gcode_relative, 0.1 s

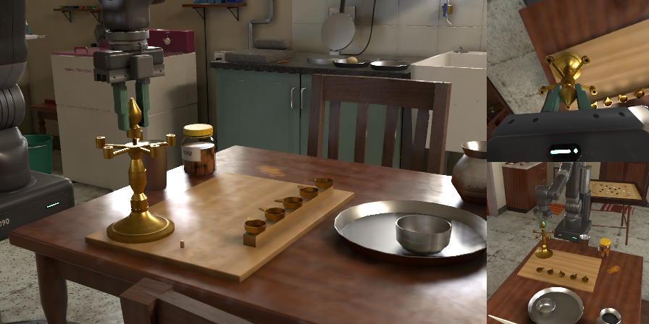R 541 -45 961, 0 0 -100, 19 98 0, 29. Base. Camera 1293 -809 1181, -55 79 -27, 83 56 -2

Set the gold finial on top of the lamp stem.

G91 G1 X0.0 Y0.0 Z-1.8 A0.0 B0.0 C0.0 S0.0
